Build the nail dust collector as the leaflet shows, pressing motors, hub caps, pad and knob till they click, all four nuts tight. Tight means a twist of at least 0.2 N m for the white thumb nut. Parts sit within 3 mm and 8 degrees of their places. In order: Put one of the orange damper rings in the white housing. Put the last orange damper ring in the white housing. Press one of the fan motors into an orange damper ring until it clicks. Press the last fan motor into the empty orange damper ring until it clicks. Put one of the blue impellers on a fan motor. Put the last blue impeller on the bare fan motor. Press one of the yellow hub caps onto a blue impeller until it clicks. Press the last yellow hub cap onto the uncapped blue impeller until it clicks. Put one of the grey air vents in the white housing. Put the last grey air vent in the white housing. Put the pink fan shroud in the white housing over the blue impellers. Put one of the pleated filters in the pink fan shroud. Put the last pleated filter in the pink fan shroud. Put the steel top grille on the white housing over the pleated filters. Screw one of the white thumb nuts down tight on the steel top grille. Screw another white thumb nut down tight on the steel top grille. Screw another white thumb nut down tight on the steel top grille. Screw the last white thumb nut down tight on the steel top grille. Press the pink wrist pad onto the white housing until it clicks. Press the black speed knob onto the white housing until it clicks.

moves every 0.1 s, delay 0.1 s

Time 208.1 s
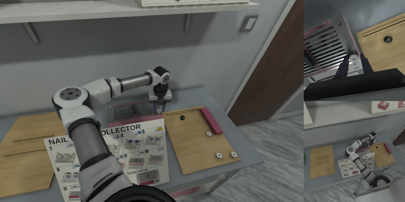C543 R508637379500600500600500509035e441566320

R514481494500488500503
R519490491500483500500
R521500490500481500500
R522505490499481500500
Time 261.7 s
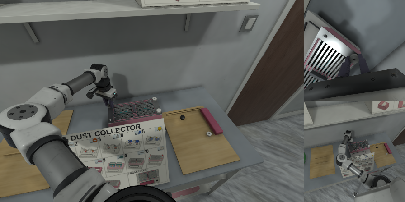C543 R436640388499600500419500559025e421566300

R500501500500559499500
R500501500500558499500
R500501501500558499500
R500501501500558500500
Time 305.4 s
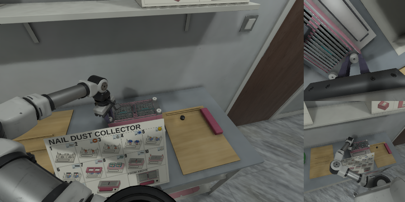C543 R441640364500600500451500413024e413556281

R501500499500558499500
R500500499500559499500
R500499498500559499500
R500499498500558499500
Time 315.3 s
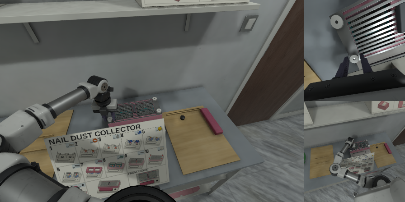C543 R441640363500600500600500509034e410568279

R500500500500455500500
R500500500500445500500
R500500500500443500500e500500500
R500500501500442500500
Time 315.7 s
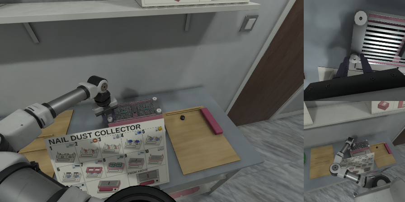C543 R441640363500600500570500572034e410567280

R500500500500441500500
R500499500500442500500
R500500500500442500500
R500500500499442500500
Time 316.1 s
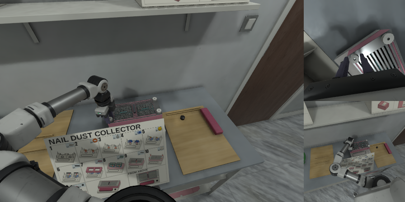C543 R441640364500600500493500600034e411565280

R500500500499442500500
R500500500500442500500
R500500500500442500500
R500500500500442500500
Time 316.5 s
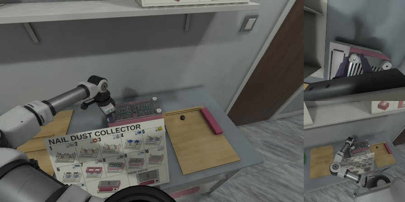C543 R441640364500600500421500562034e411563280

R500500500500442500500
R500500500500442500500
R500500500500442500500e501497501
R500500500500442501500
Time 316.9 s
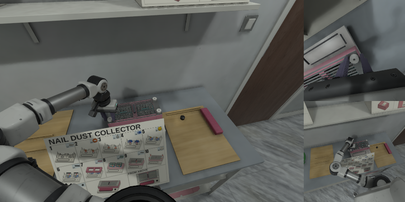C543 R441640364500600500401500483034e411561280

R500500500499442501500
R500500500500442500500
R500500500500441500500
R500500499500441500500
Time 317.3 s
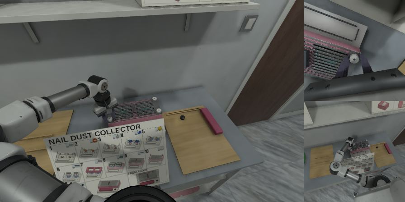C543 R441640364500600500447500415034e412558281

R500500500499445500500
R500500500500459500500
R500499500500475500500
R500500500500489500500
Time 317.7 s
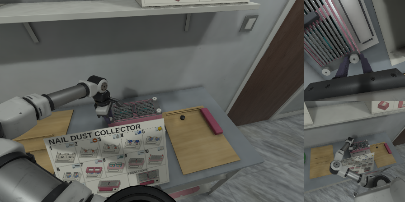C543 R441640364500600500501500400034e413555281

hold
hold
R500500500500500500481
hold
hold
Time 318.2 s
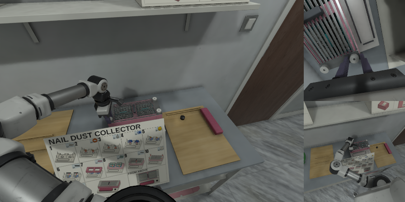C543 R441640364500600500508500400034e413555282

hold
hold
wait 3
R500500500500523500500
R500500500500547500500
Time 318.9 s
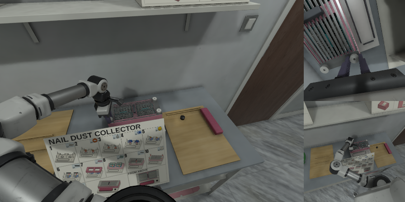C543 R441640364500600500505500400026e413555281

R500500500500558500500
R500500500500558500500
R500500500500558500500
R500500499500558500500
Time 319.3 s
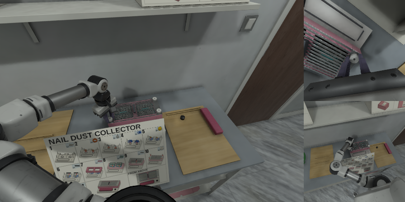C543 R441640364500600500439500421026e412558281

R500500499500558500500
R500500499500558499500
R500500499500558499500
R500500499501558499500
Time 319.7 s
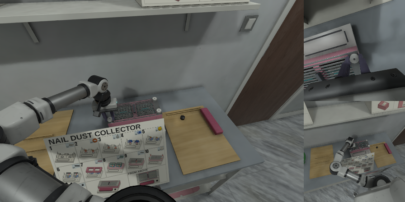C543 R441640364500600500400500503026e412561281

R500500499500558499500
R500500499500558499500
R500500499500558500500
R500500500500558500500
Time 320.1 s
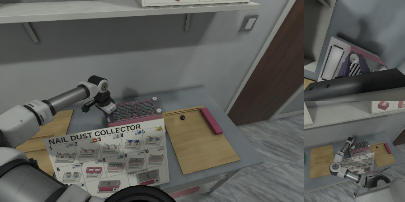C543 R441640364500600501435500576026e411564280

R500500500500558500500
R500500500500559500500
R499500500500559500500
R499500500500556500500
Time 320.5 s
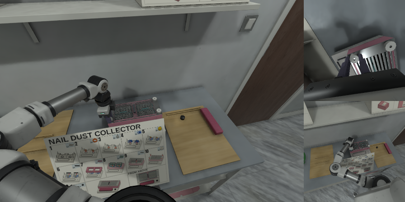C543 R441640364500600500513500599026e411566280

R499500500500544500500
R500500500500530500500
R500500500500518500500
R500500500500511500500
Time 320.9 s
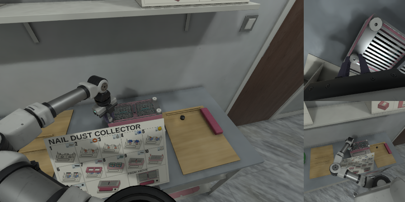C543 R441640364500600500562500578026e410566280

R500500500500507500500
hold
hold
R500500500500505500500
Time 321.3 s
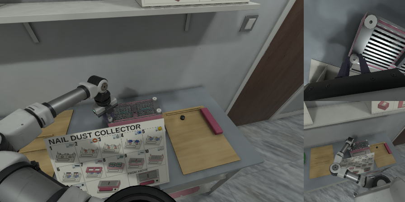C543 R441640364500600500568500574026e410566280

R500500500500509500500
R500500500500511500500
R500500500500509500500
R500500500500506500500
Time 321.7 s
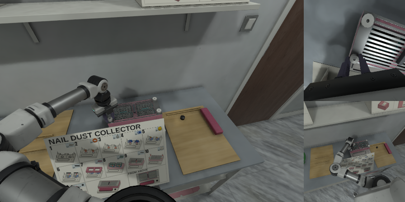C543 R441640364500600500574500568026e410567280

hold
hold
R500500500500505500500
R500500500500509500500
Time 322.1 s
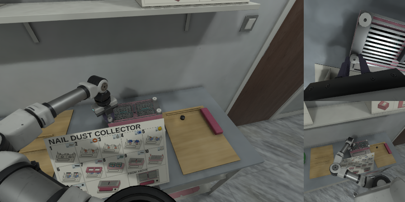C543 R441640364500600500577500564026e410567280

R500500500500510500500
R500500499500509500500
hold
hold
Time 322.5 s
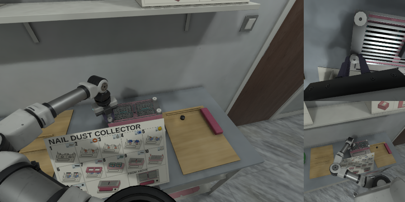C543 R441640364500600500584500554026e410567280

R500500500
hold
R500500500500502500500
R500500500500510500500
R500500500500518500500
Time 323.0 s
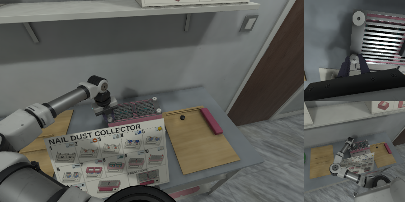C543 R441640364500600500587500549025e410567280

R500500500500516500500
R500500500500510500500
R500500500500505500500
hold
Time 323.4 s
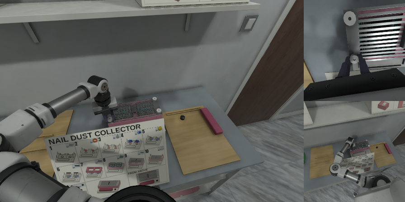C543 R441640364500600500594500535024e410567280

hold
R500500500500502500512
hold
hold
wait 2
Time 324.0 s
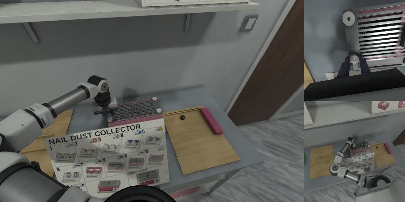C543 R441640364500600500594500534036e410567280

hold
hold
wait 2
Re502486501
Re505474504
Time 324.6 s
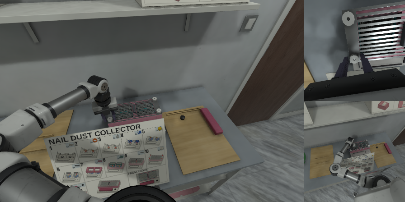C543 R441640364500600500594500533036e411565280

Re507469505
Re506478504
hold
R500500499
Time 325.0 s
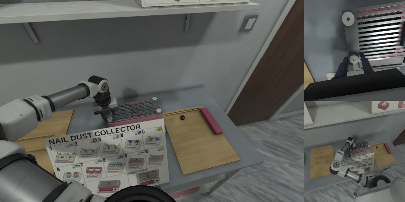C543 R441640364500600500594500533036e413557281

hold
hold
hold
R500490500
R502481500
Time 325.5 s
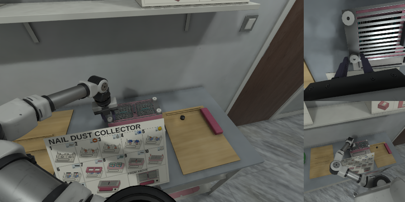C543 R441640363500600500594500533036e413556281

R515477501
R530480502500500500522
R544488504499501500500
R551497504
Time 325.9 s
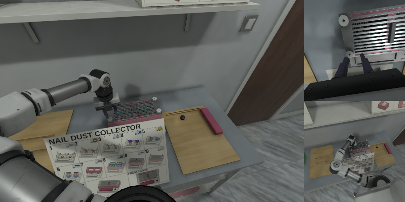C543 R447632364500600501594500533036e414552282

R554502504500501500500
R554503504500501500500
R555503504500502500500
R555503505
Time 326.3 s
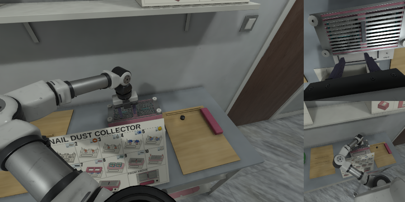C543 R472632366500600500595500531058e422551296

R554503505500501499500
R554503504500501499500
R554503504500502500500e529500531
R555504504e532500531
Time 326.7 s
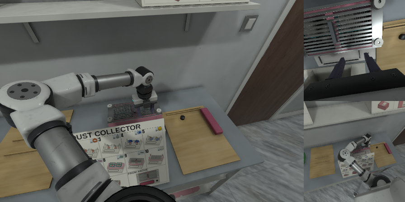C543 R495633368500600500596500530058e433552310

R554504504500501500500
R554506504500501499500
R554507503500502499500
R554507503
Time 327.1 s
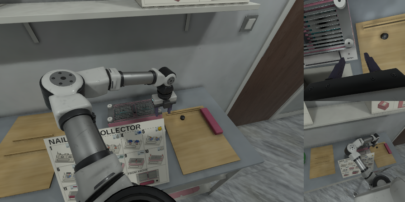C543 R518635370500600499596500528058e448554322

R554506502501501500500
R554506500501501500500
R554507499
R554507498500502500500
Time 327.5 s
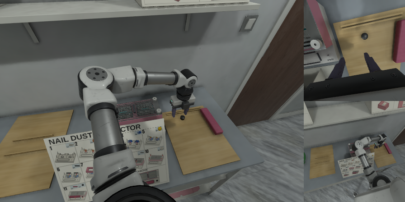C543 R540638370500600500597500526058e465557331

R554507498
R554507497
R554506498501501500500
R554506498501502500500
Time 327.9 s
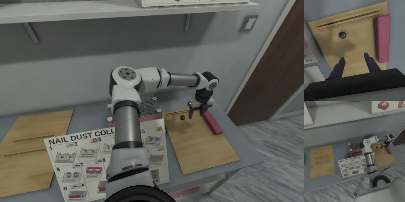C543 R563641370500600499597501524058e485562336

R552506498
R549506498500501499500
R538505498500501499500
R526503499
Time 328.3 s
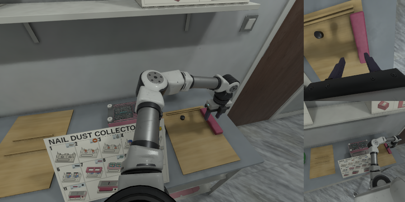C543 R584644369500600499597500522058e503566337

R513502499
hold
hold
hold
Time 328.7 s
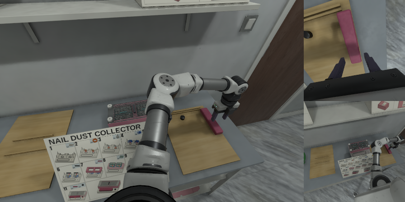C543 R589644368500600500598500522058e506567337

hold
Re500494499
Re504487498
Re507482497
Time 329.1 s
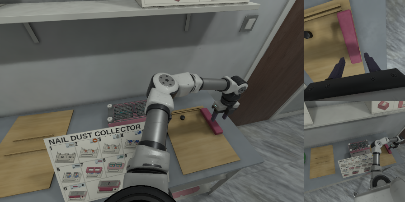C543 R589644368500600500598500522058e507565336

Re508480496
Re507483496
hold
hold
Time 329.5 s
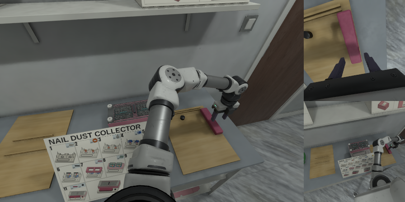C543 R589644368500600500598500522058e509559335

hold
R499506502
R499513504
R498520504
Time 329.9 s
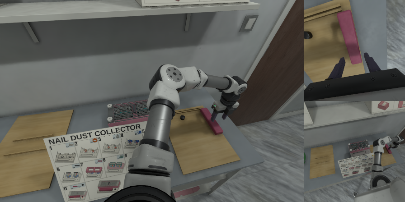C543 R589646369500600500598500522058e510560335

R498523504
R499522503
R500519501
R500516500
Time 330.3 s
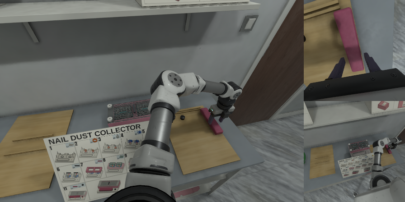C543 R588655370500600500598500522058e511565336

R499514500
R500509500
hold
hold
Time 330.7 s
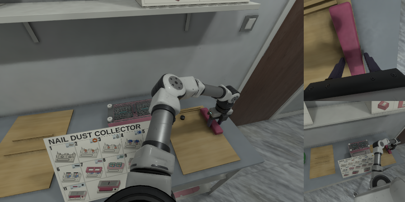C543 R588659370500600500598500522058e511568336

R499500501500500500478
hold
R500500500
hold
hold
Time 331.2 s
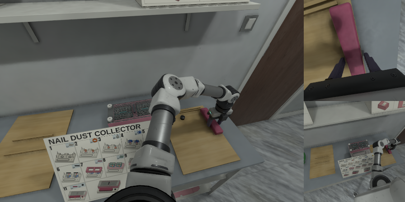C543 R588659370500600500598500522053e511568336

hold
hold
hold
R500490500
R499478500500499500500
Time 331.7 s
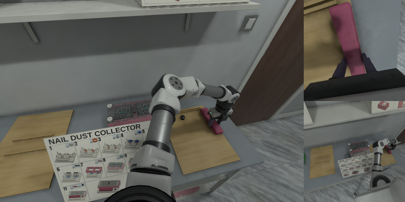C543 R588658370500600500598500522045e511567336

R494465500500497500500
R488459498500495500500
R474465497500490500500e473468498
R461476495500484500500
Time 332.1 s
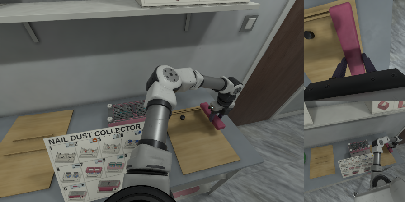C543 R585645370501600500596499527045e507560336

R454484494500481501500
R454486493499481501500
R455486494499481500500e455489494
R455485494499481500500e451496493
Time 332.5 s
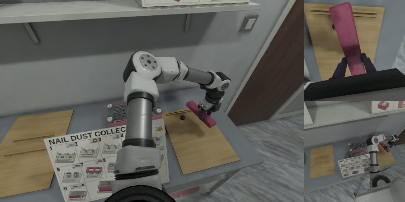C543 R564637367500600500584500554045e486547333

R454485494500481500500e450502492
R454486494500481501500e451504490
R455489494500481501500e455501487
R455492494499481500500e458501485
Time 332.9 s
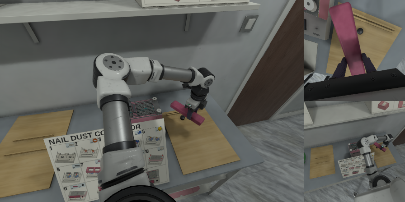C543 R545631364500600500566500575045e465548329

R455495494499481500500e458504483
R455498494500481500500e460502481
R454500494500481501500
R454500494500481501500
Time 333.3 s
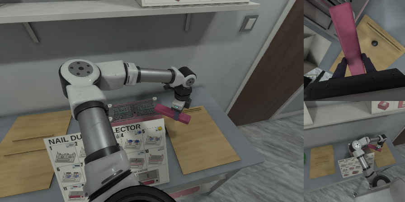C543 R526630362500600500542500591045e449548320

R455500494499481500500e464507477
R455500494500481500500e464510475
R455501494500481500500
R455500494500481501500
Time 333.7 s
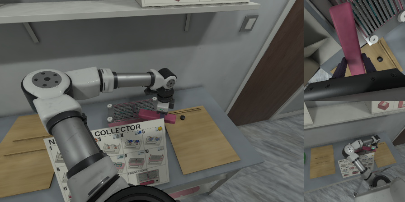C543 R507630359500600500516500599045e434549309

R455500494499481501500
R455501494499481500500
R455504494500481500500
R457509495500482500500
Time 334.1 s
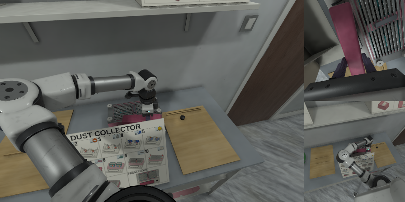C543 R490630357501600500492500600045e427548300

R471524496500488501500
R487538498500495501500
R498536500
R500525500500500500500
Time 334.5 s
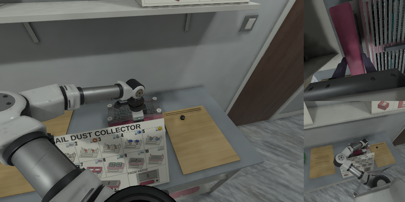C543 R480643356500600500477500597045e421553295

R500512500
R500506500
hold
hold
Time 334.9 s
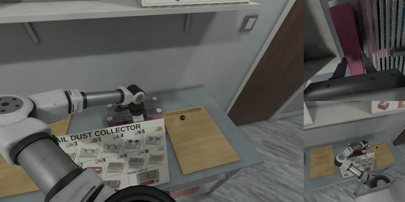C543 R480647356500600500477500597045e421555296

hold
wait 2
R499503503500500502500
R498506505500501503500
R498506504
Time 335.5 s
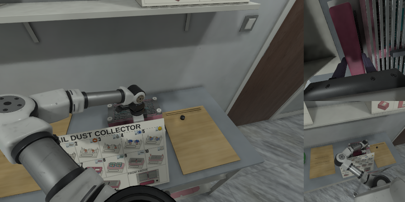C543 R480648357498600500478500598045e422555298

R499505501
R501503500
R503502500
hold
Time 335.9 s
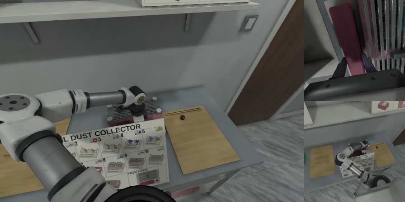C543 R480650357497600500478500598045e422556298

R502501501500500498500
R501502500
R501502500500500498500
hold
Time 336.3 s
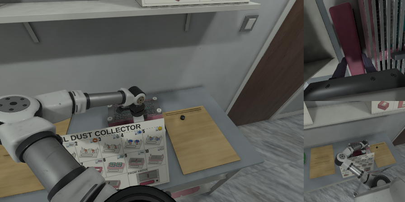C543 R480650357499600500478500598045e422557298

hold
hold
R501504501
R501507500
R501508500
